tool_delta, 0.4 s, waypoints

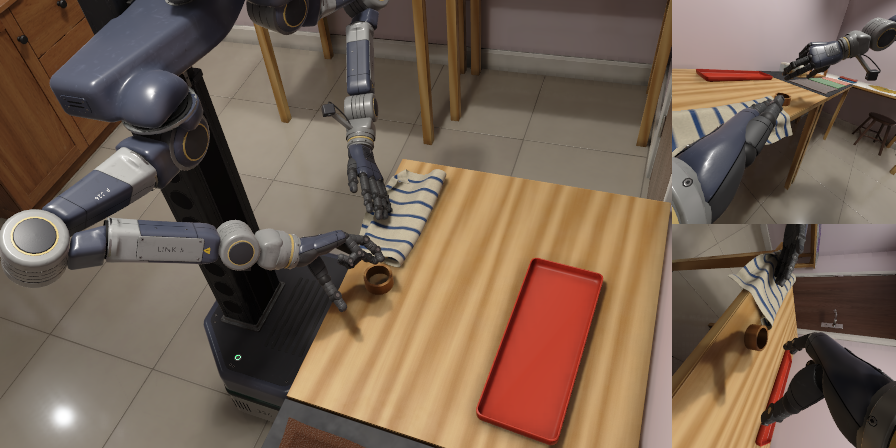R -110 936 711, 62 67 -41, 55 0 84, 96, tips 15 -12 123, 23 105 125, 6 106 126, -10 40 66, -21 39 60. L -148 1018 980, -54 60 -59, -58 24 78, 29, tips 55 -104 74, 27 -144 97, 5 -153 102, -18 -145 97, -40 -125 83. Base. Camera 1027, -12 73 67, 99 16 0

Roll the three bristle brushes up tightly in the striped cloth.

R500500500t500500501i500501500m500500500r500500500l500500500 L515510498500500500500t500500500i500500500m500500501r500501500l500500499 B500500500
